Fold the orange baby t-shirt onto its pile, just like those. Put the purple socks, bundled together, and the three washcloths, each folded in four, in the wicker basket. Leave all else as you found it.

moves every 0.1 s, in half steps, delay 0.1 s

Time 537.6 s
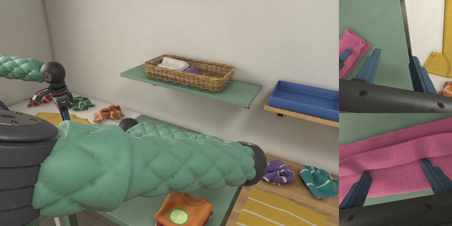C528 R463688466500600500599500512084e551605380 L397636477507600502443503582048e267571480

R499492532
R498488523e486492525
R498486514
R501478506
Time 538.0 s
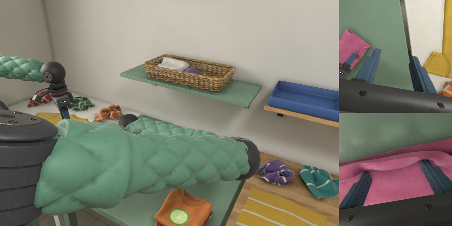C528 R463686472500600500599500512084e549603384 L397636477507600502443503582048e267571480

R500470500
R501464497
R501464497
R502464495
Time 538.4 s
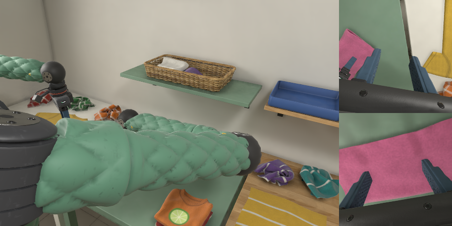C528 R463681473500600500599500512084e550601384 L397636477508600502443503582048e267571480

R502468490
R502470486
R501470484
R501472484
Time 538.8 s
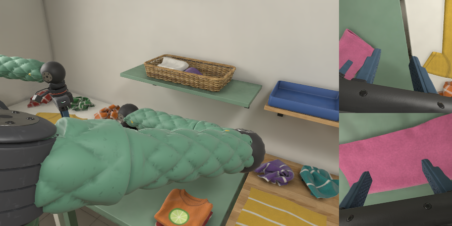C528 R463675471500600500599500512084e552599383 L397636477508600502443503582048e267571480

R502476486
R502482486
R502488490
R502492495
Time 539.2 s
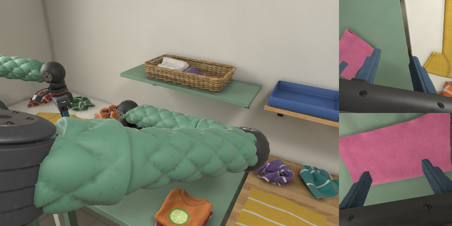C528 R463670468500600500599500512084e554596382 L397636477508600502443503582048e267571480

hold
hold
hold
R501500493500500500503
R501504488500500500508
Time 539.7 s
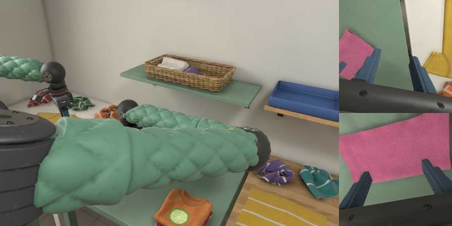C528 R463670468500600500599500512084e554596381 L397636477507600502443503582048e267571480

R502508486
R501510484500502500505
R500514482
R501518479500500500505
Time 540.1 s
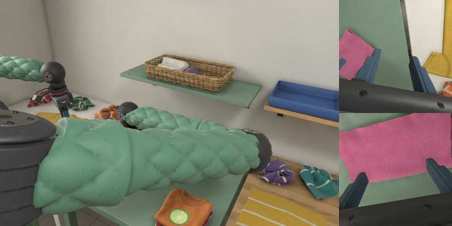C528 R464672466500600500599500511097e555598380 L397636477507600502443503582048e267571480

R501518479
R502518481
R503520483
R503522485500500500503
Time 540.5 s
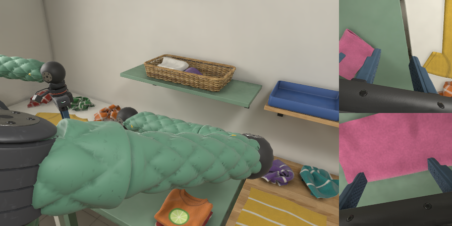C528 R464676463500600500599500512102e555600378 L397636477508600502443503582048e267571480

R503522487
R502520490
R501522493
R501522493
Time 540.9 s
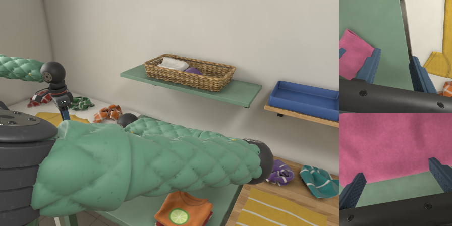C528 R464682460500600500599500512105e555603376 L397636477507600502443503582048e267571480

R500524491
R501524488e493508504
R502516486
R502508481
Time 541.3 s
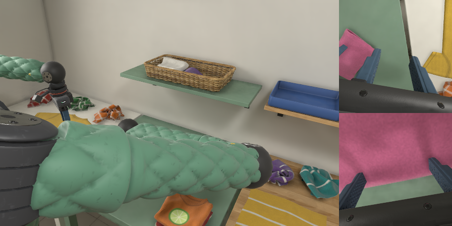C528 R464687459500600500599500512105e555604375 L397636477507600502443503582048e267571480

R502504474
R503500471
R502496470
R502496470
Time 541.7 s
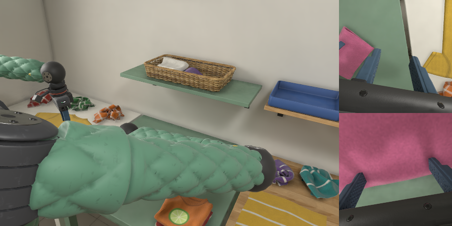C528 R464688454500600500599500512105e557605371 L397636477507600502443503582048e267571480

R503492476
R501484484
R501476493
R501474497500500500497
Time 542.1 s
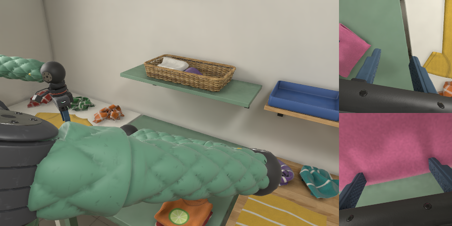C528 R465686450500600500599500512105e558604369 L397636477507600502443503582048e267571480

R499472503
R499472507500500500497
R499474512
R499476516500500500497
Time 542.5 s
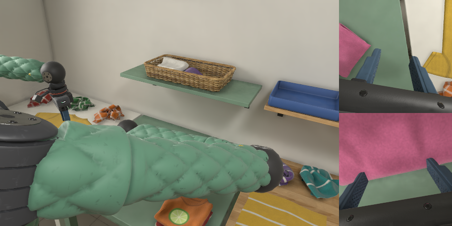C528 R465681451500600500599500512099e559601370 L397636477507600502443503582048e267571480

R499476516
R497476517500500500497
R497478517
R499480516
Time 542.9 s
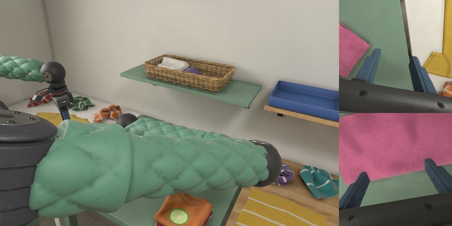C528 R464676455500600500599500512093e558600374 L397636477507600502443503582048e267571480

R501480515
R500480518500500500495
R498482519
R498482519
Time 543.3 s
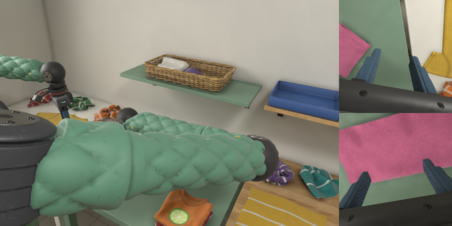C528 R464673459500600500599500512088e557598376 L397636477507600502443503582048e267571480

R498484519
R499486516503500501497
R499490512
R501492506500500500500
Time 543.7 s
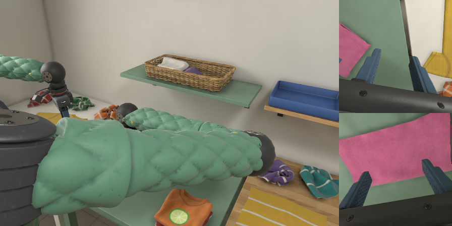C528 R464670464500600501599500512085e556597378 L397636477508600502443503582048e267571480

hold
hold
hold
R503498501500500500497 L507504496500494500500
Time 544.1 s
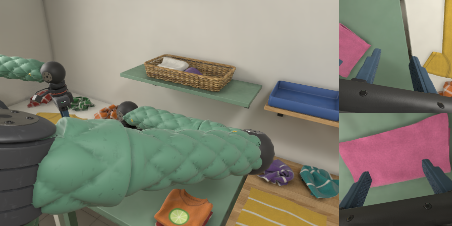C528 R464670464500600500599500512085e555597379 L397636477508600502443503582048e267571480

R507498505500500500494 L513512495498488501500
R513498509 L522520495498482501500
R520498512500500500495 L529526496498476501497
R521500514 L536534495496470502500
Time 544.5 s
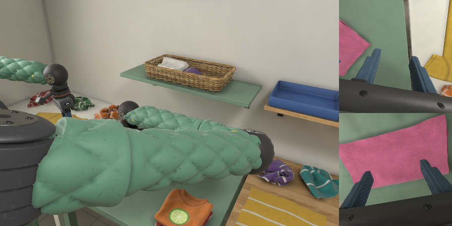C528 R466670466500600500599500512074e556596379 L400639477507600501435504576048e272574483

R523500515502498499494e498496505 L541540492496466502500
R524502517e500494504 L543542492498466501500
R524502517500500500495e498496505 L543542492498466501497
R522504513 L543542492496466502500
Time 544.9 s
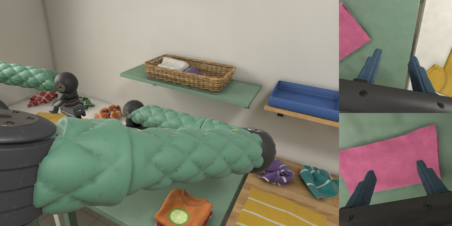C528 R470671470500600500599500513063e556595379 L409648476506600500419504558042e282581487

R522504513500498500495 L543542492499466503500
R522504513 L543542492499468503500e558534517
R522504511500500500496 L543542492499468503500e557532516
R522506511 L543538492499468503500
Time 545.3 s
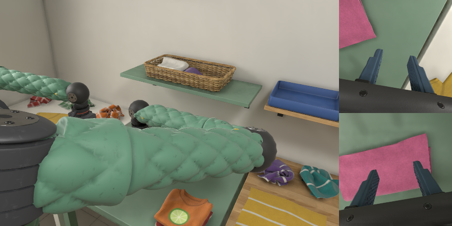C528 R475672473500600500599500514058e556595379 L417657475504600499408504538042e291587490

R521508510502498499495 L542540490500468500500
R520508508 L542540490500470500500
R522510507500500500496 L543540492501470502500
R522512507 L544540489499470503500
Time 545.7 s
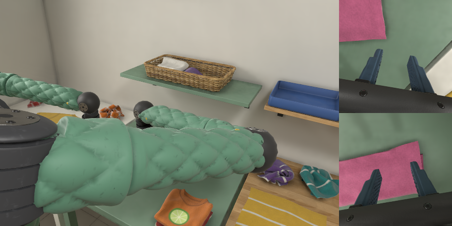C528 R479674476500600500599500514049e556595379 L426666474503600499401503516042e301594491

R519514506500500500496 L542538490501472502497
R518512504 L538536492501474502500
R515512503 L534530492501478502500
R510508502 L525520492501484502500
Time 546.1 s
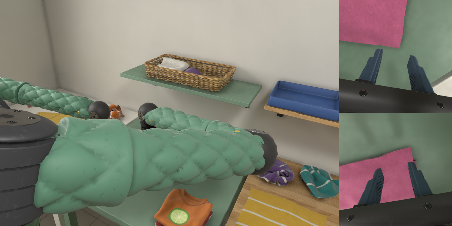C528 R484678478500600500599500514041e556596378 L436676472501600500400500493039e313604491

R507504501 L517514494501488502500e530512502
L509506495
R501498497
hold
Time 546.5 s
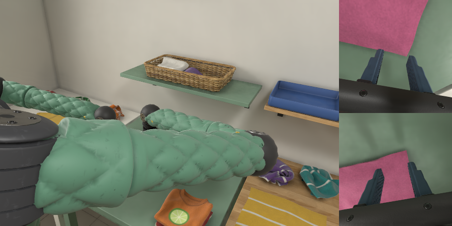C528 R485679478500600500599500514041e556596378 L439679472500600500401499485039e316605492

hold
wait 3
L500498500
hold
hold
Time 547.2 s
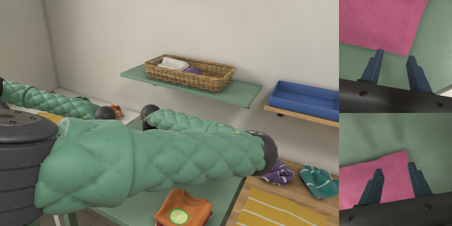C528 R485679478500600500599500514041e556596378 L439679472500600500401500486039e316605492

hold
R501502497501498502500 L500502496
R501506497 L500506496500500500503
R501510497500500500500 L499510498
R499514498 L499514498
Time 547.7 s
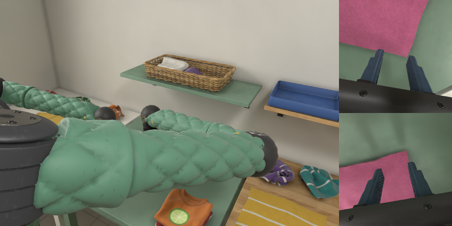C528 R485680478500600500599500515041e556597377 L439680472500600500401500486040e316606491

R499518498 L498518496
R499520498500500500503 L498522496502500499500
R499520498 L499520498
R499518498 L498516496
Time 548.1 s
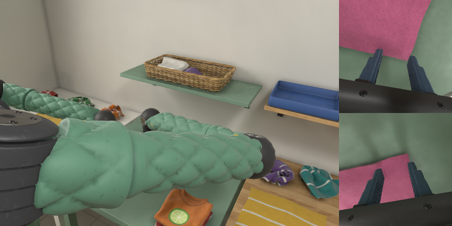C528 R485685478500600500599500515041e555599378 L438685472500600500401500486042e316608490

R501514497 L498512496
R501508497 L501508497
L501502497
hold
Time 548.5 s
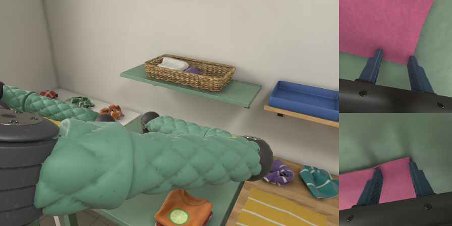C528 R485688478500600500599500514044e555601378 L438688471500600500401500486042e316609490

hold
hold
R499500498 L501500497
R501502497
R500504496 L501502497
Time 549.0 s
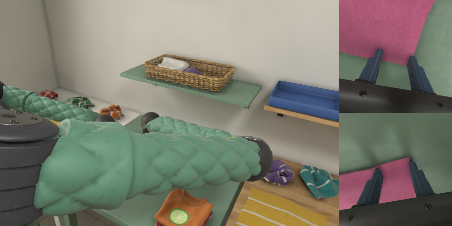C528 R485688479500600500599500515044e555601378 L438688471500600500401500486042e316609490

R501504497502500499497 L499502498
R499504498502500499496 L499502498
R499502498500500500509 L499502498
L501502497
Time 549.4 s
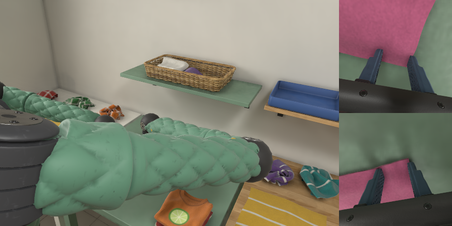C528 R485690478500600500599500515040e554601378 L438689471500600500401500486042e316609490

hold
R501502497 L499502498
hold
R499502498
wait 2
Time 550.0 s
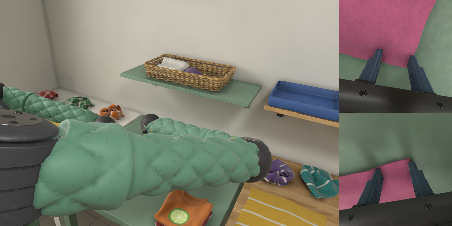C528 R485690478500600500599500515043e554602378 L438690471500600500401500486042e316610489

R499502498500500500493 L502502499500500500494
R498502496
R495502496501500502490 L504502500500500500490
R494502496501500502490 L506502499501500502492
R492502497500500500490 L506502499501500502490
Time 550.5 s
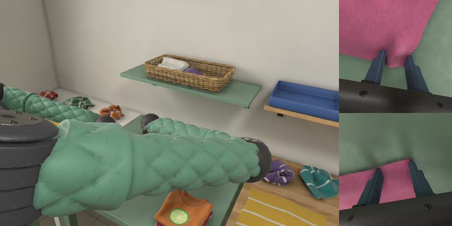C528 R484690478500600500599501514043e554602378 L439690472500600500401500486029e316610490

R491504496 L506502499
R494504496502500499490 L506502499500498500490
R494502496500500500490 L506502499
R491502496500500500490 L505502497500500500493
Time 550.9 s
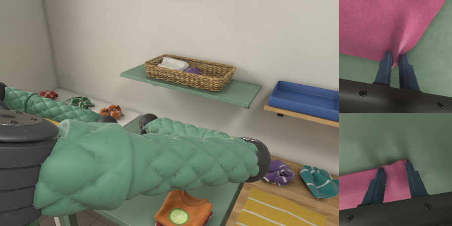C528 R483690478500600500599500515033e554602378 L440690472500600500401500485013e318610490

R494504496500500500490 L504502498500500500493
R498504496500500500490
R498502496500500500490
R501502497500500500491
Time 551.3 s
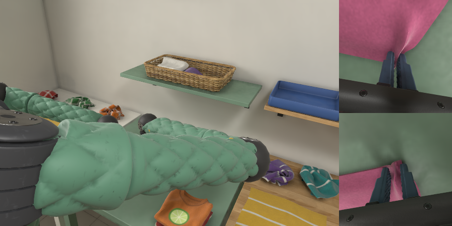C528 R482690478500600500599500514014e553602379 L441690472500600500401500485006e318610490

R501504497500500500493 L499504498
R504502498502500499495
hold
R505504497
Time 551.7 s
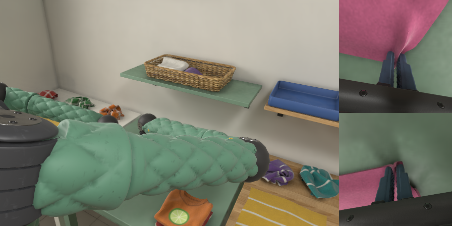C528 R482690478500600500599500515006e553602379 L441690472501600500401501485006e318610490

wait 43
R505500497500500500500 L498498496503500501500
R504494495501500502500 L497494495504500498500
R505486493501500502500 L498488492
R504478491502500504500 L497480490503500496500
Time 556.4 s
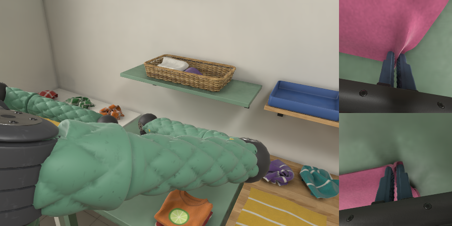C528 R482689478498600500599502515006e554602377 L441689472502600501401502485006e318610490

R506472490500500504500 L498474487503500496490
R504470487497500504500 L497470486500500496500
R506468486494500501500 L499470485496500497500
R507468483491500500500 L500470482492500497500
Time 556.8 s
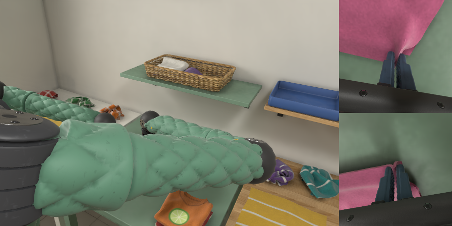C528 R482684476495600499599506515006e556600376 L441684470506600501401506485005e315609490

R507470483488500499500 L501472479490500498500
R507472478487500497500 L500472478487500497500
R506472477487500497500 L499472476486500498500
R506472477487500497500 L501474475486500498500
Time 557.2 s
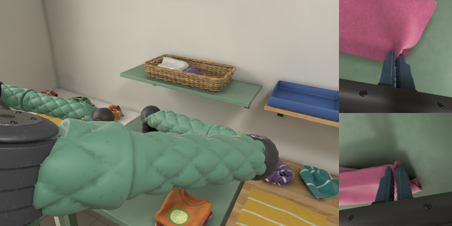C528 R483678472495599491599506514006e557597376 L442678466508599494401507485005e314608490

R507472474486498498500 L502474472487502500500
R507476474487498497500 L502476472488502499500
R509476473487500497500 L501476470488500499500
R508476471490500498500 L501478470488500499500
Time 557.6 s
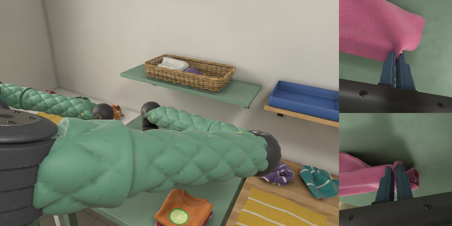C528 R483673467496598482599507514006e558594376 L443673461509598485401507485005e314608490

R509480473490500498500 L502480472488500499500e508498503
R508484476492500497500 L501484475491500500500
R506486481492500497500 L500488478494502501500
R506488486 L498492483496502500500
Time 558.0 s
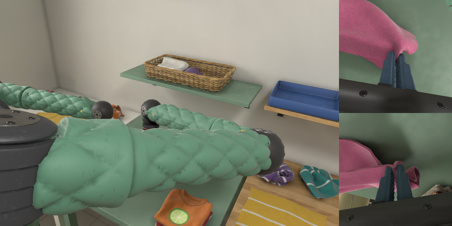C528 R484670462496597475599507514006e559593375 L444670456510597478402507484005e314608490

L497494490
R504496495499500498500
L498498496499500503500
hold
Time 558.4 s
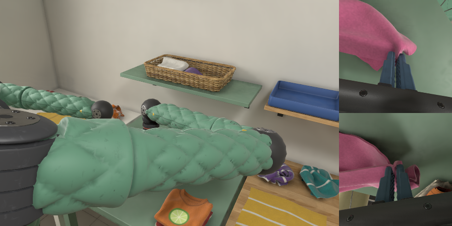C528 R484669461497596473599507514006e560592375 L444669454511597476401507485005e314608490

L496498497
hold
R501494497501500502500 L498496496501500497500
R499492498498500505500 L501492497500500496500
